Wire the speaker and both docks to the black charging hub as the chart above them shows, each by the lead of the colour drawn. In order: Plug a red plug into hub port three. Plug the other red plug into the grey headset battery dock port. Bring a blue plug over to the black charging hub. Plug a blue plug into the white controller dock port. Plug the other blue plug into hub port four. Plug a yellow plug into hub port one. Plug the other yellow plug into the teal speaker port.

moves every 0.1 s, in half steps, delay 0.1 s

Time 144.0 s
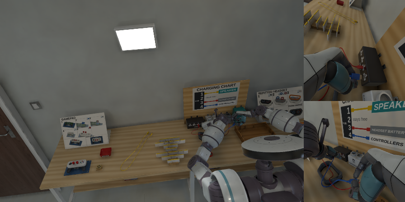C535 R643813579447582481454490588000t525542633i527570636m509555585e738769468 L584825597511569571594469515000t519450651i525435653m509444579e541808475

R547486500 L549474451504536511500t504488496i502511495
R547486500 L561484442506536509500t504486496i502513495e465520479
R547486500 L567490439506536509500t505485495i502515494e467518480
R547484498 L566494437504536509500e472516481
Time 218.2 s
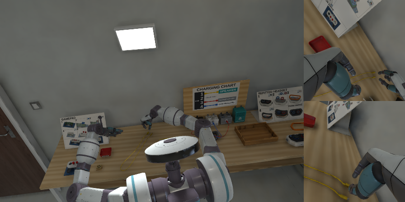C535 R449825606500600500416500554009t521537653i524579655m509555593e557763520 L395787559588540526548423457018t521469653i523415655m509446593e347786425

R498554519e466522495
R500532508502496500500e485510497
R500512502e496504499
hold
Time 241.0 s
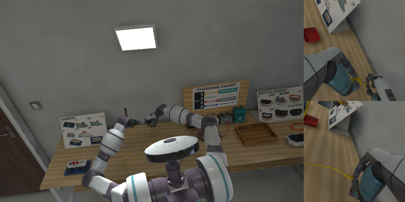C535 R459818606495600504414494551000t525545633i528568636m509556580e569759519 L432780575566553553573440469002t522457653i525426655m509444579e363789450

R505392497504500511500e535462499 L494438499501484512500
R503390497504500511500e534462495 L492436502503486514500
R505390497506502511500e532462495 L492438502501486512500
R505390497506502511500e526462497 L494438501501484512500
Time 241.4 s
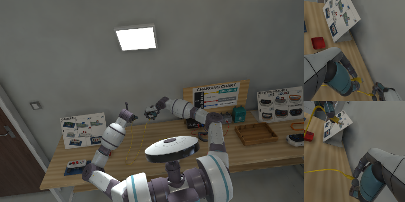C535 R460794606487599509415484550000t525545633i528568636m509556579e577750519 L429766575555558561582447477002t522457653i525426655m509444579e364781456

R505390497506502511500e525464495 L494438501501484512500
R505390497506500511500e522464495 L494438501501484512500
R505390497506500511500e518466496 L492438502501486512500
R505390497507500513500e518462496 L492438502501486512500
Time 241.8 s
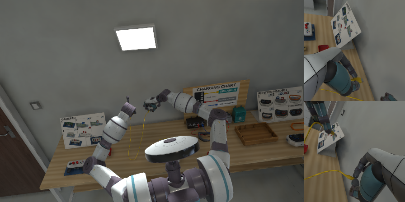C535 R461770605479597514417475550000t525545633i528568636m509556579e583742518 L427753576542562567588455486002t522457653i525426655m509444579e367772463

R503392497507502513500 L492438502501484512500
R503390497506502511500 L494440501501484512500
R505394497506500511500 L488442502502484512500
R511414494506500511500e517474492 L467456507502484512500e500458510
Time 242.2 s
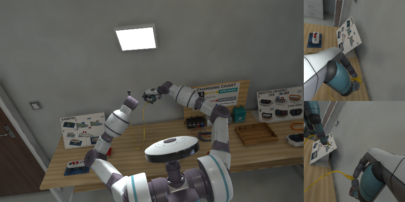C535 R461746605471594519420465549000t525545633i528568636m509556579e586734517 L425740576529564571593462496002t522457653i525426655m509444579e370763470

R514440489506502511500 L443472510501486512500
R517468486507502513500 L417488513501486512500
R523492481507500513500 L401496517502484512500e471482478
R527504482506502511500 L398502520502484512500
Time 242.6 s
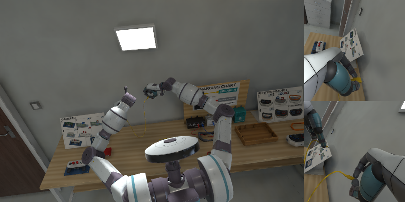C535 R464735602463590524424456548000t524545633i528568636m509556579e591731515 L410735578515566574595471507002t522457653i525426655m509444579e369756470

R527500482506502511500 L397500518503484514500
R526502480506500511500 L397500516501484514500e475488477
R526502480506500511500 L397498518502484512500e475484479
R524502481506500511500 L399498517502484512500e480488482
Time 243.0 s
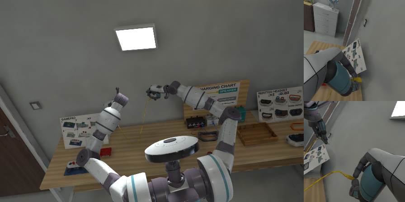C535 R470735598457585530429447546000t524545633i528568636m509556579e602735511 L387735582500566575596480518002t522457653i525426655m509444579e362753464

R524506481506500511500 L397502518502484512500e482492481
R524500481507500513500 L398500520502486512500e485490485
R526502480504502511500 L401502517502486512500e487492488
R521504483504502509500 L419502513502488512500e492494493
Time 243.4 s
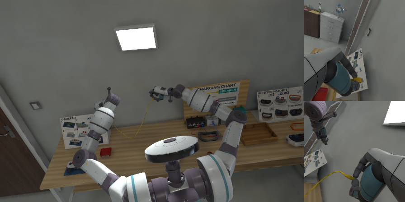C535 R475735594450580534434439544000t525545633i528568636m509556579e611740507 L364735586487565575595487528002t522457653i525426655m509444579e359750461

R514498489504500507500 L443498510502490508500e497494497
R507502494 L471500506e497494497
Le500500500
hold
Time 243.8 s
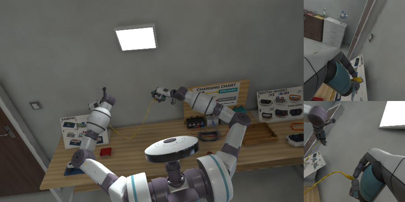C535 R477735592447577536437436543000t524545633i528568636m509556579e616742504 L354735588480564574594491533002t522457653i525426655m509444579e357749460

hold
L502500500500500502500
hold
hold
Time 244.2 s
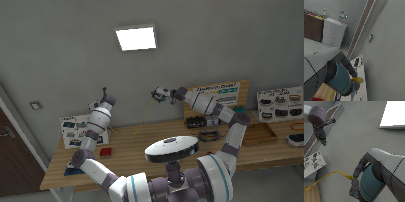C535 R477735592447577536436436543000t525545633i528568636m509556579e615742504 L354735588479563575594492533002t522457653i525426655m509444579e357749460

hold
hold
hold
hold
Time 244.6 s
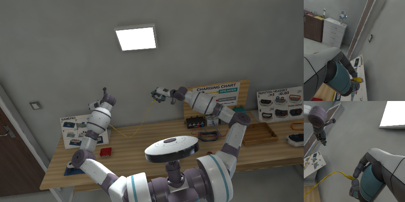C535 R477735592447577536436436543000t525545633i528568636m509556579e615742504 L354735588479563575594492533002t522457653i525426655m509444579e357749460

hold
hold
hold
hold
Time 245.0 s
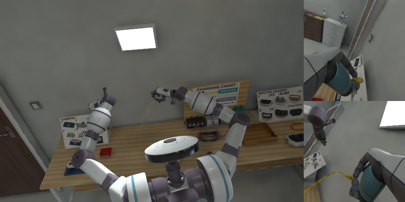C535 R477735592447577536436436543000t524545633i528568636m509556579e615742504 L354735588479563575594492533002t522457653i525426655m509444579e357749460

hold
hold
hold
hold
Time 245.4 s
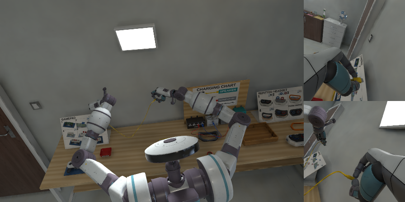C535 R477735592447577536436436543000t525545633i528568636m509556579e615742504 L354735588479563575594492533002t522457653i525426655m509444579e357749460

hold
hold
hold
hold
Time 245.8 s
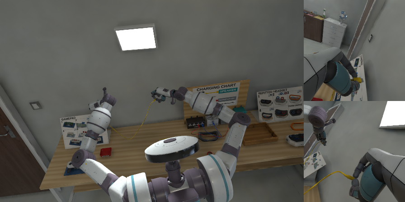C535 R477735592447577536436436543000t525545633i528568636m509556579e615742504 L354735588479563575594492533002t522457653i525426655m509444579e357749460

Rt502505498
hold
B500499500
B499497500
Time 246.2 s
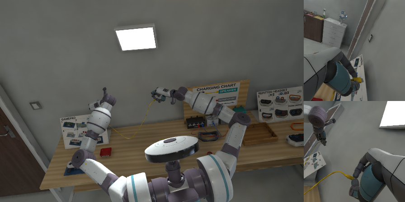C535 R477735592447577536436436543000t525545633i528568636m509556579e615742504 L354735588479563575594492533002t522457653i525426655m509444579e357749460

L500500500 B499495499
B499493499
B498490499
B498488499
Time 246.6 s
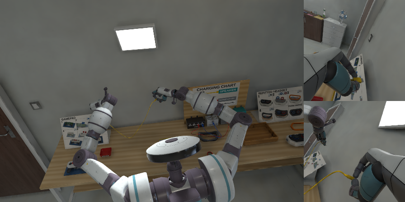C535 R480735592447577536436436543000t525545633i528568636m509556579e618742504 L356735588479563575594492533002t522457653i525426655m509444579e360749460

B497486498
B497484498
B496482498
B496481497
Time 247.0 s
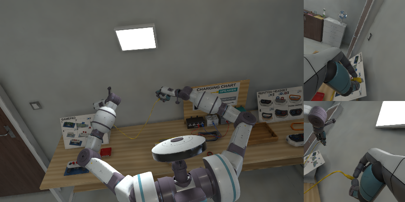C535 R488735593447577536437436543000t525545633i528568636m509556579e624742503 L364735589480563575594492533002t522457653i525426655m509444579e366749461

B496479497
B496476497
B495474497
B494473496
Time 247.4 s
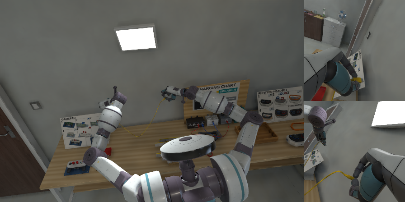C535 R499735593447577537437436544000t525545633i528568636m509556579e635742502 L376735590480563575594492532002t522457653i525426655m509444579e376749462

B494472496
B494470496
B494468496
B493467496
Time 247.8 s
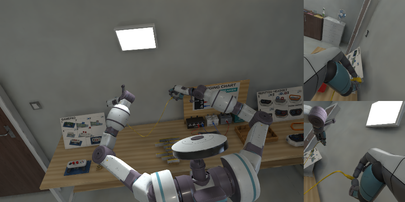C535 R515735593448577537438436545000t525545633i528568636m509556579e649742501 L391735592481563575595492531002t522457653i525426655m509444579e390749464

B493466496
B493464495
B493463495
B493463495
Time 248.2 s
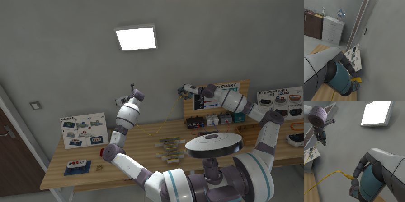C535 R533735593448577538438436546000t525545633i528568636m509556579e665742499 L410735593482563575595492529002t522457653i525426655m509444579e406749465

B492462495
B492461495
B492460495
B492460495
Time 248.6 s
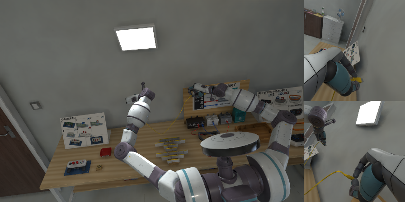C535 R553735593449577539439436547000t525545633i528568636m509556579e684742497 L430735595483563576596492528002t522457653i525426655m509444579e424749467

B492459495
B492459495
B492459495
B492459495
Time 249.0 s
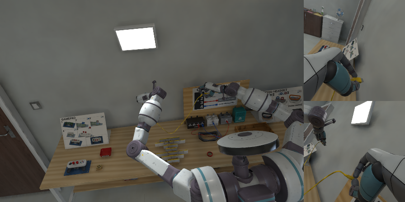C535 R575735592449577539440436547000t525545633i528568636m509556579e704742494 L451735596485563576596492526002t522457653i525426655m509444579e443749468

B492460495
B492460495
B492460494
B492460495
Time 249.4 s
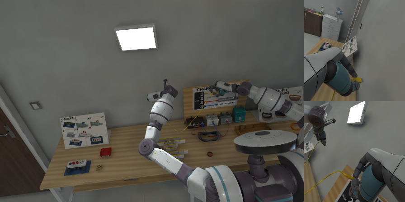C535 R596735591450577540440436548000t525545633i528568636m509556579e724742491 L473735597486563576596492525002t522457653i525426655m509444579e463749469

B492461495
B492461495
B492462495
B493463495
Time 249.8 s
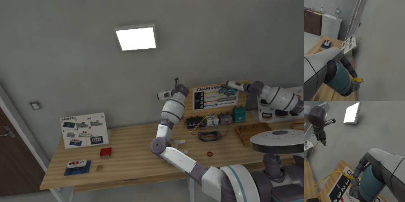C535 R617735590451577541441436549000t525545633i528568636m509556579e743742488 L494735598487563576597492523002t522457653i525426655m509444579e482749470

B493465495
B493466496
B493467496
B494468496
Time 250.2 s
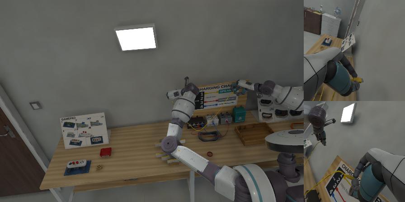C535 R635735588451577542442436550000t525545633i528568636m509556579e760742484 L512735598488563577597492522002t522457653i525426655m509444579e499749470

B494470496
B494471496
B494472496
B495474497
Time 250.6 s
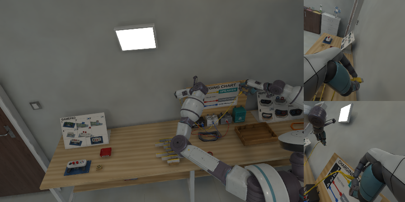C535 R651735587452577542443436551000t525545633i528568636m509556579e775742481 L528735598489563577597492521002t522457653i525426655m509444579e514749471

B496476497
B496478497
B496480498
B496482498
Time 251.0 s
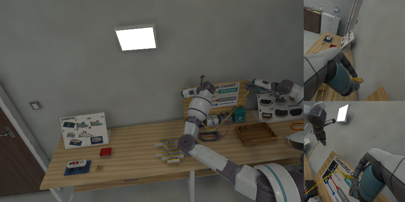C535 R664735586452577543443436551000t525545633i528568636m509556579e787742479 L541735598490563577598492520002t522457653i525426655m509444579e525749471

B497484498
B497486498
B498488498
B498491499
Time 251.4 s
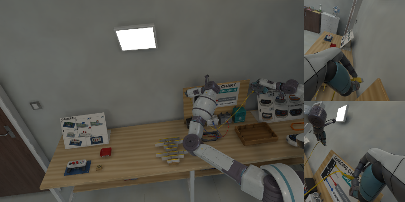C535 R672735585452577543443436552000t525545633i528568636m509556579e795742477 L549735598490563577598492520002t522457653i525426655m509444579e533749470

B498493499
B499495499
B500497500
hold
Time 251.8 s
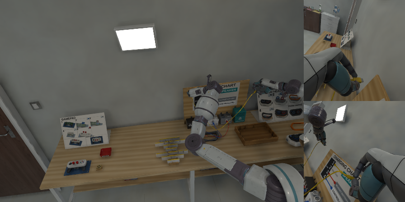C535 R675735584452577543443436552000t525545633i528568636m509556579e798742476 L552735597490563577598492519002t522457653i525426655m509444579e537749471

hold
hold
hold
hold
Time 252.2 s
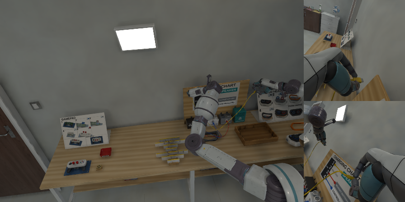C535 R674735584453577543443436552000t525545633i528568636m509556579e799742477 L552735598490563577598492519002t522457653i525426655m509444579e537749470

hold
hold
hold
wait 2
Re497514503
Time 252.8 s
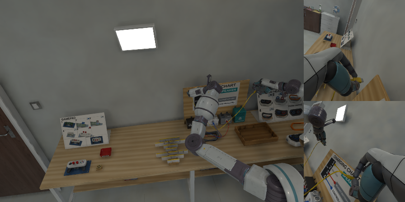C535 R675735584453577543443436552000t525545633i528568636m509556579e799742477 L552735598490563577598492519002t522457653i525426655m509444579e537749470

Re491532506
Re486542509
Re485544507
Re483546508
